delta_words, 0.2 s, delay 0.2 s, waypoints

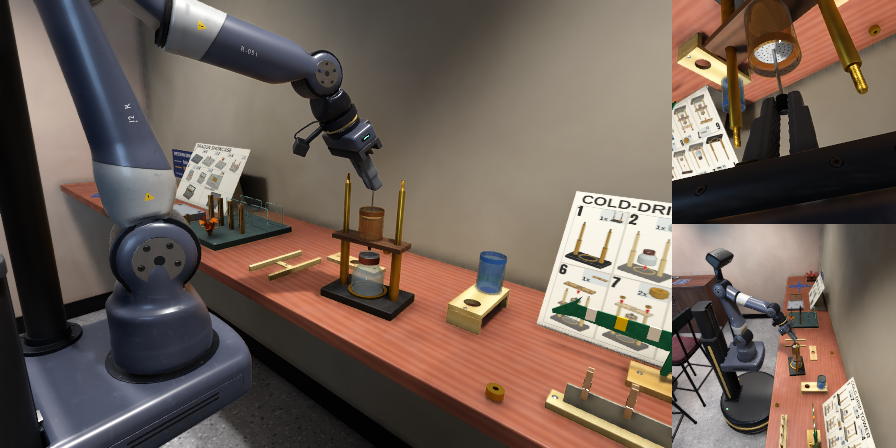R 75 110 708, 49 82 30, -51 -1 86, 11. Base. Camera 360, 1 27 96, 100 -4 0

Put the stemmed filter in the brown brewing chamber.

R down 29 ccw 1 close 3 B500500500
